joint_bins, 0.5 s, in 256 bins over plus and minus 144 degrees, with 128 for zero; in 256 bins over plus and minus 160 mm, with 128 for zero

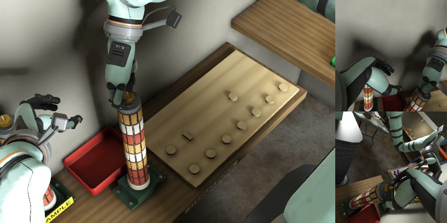R joints 91 29 -67 77 141 -86 -29, 456 67 322, 0 -1 -100, -44 90 -1, 8, tips 14 24 90, 15 53 92, 6 37 57. L joints 28 45 4 127 91 -86 91, 469 182 380, 8 -82 -57, -100 -9 -1, 40, tips 13 -13 104, 18 -65 105, 4 -66 105. Torso joints 266. Base. Camera 32 378 949, 44 -43 -79, -71 -70 -2

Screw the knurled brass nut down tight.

136 137 115 149 91 151 190 0 128 129 128 128 128 128 128 128 127 128 128 128 128 128 128 128 127 128 128 128 128 128 128 128 128 128 129 128 128 128
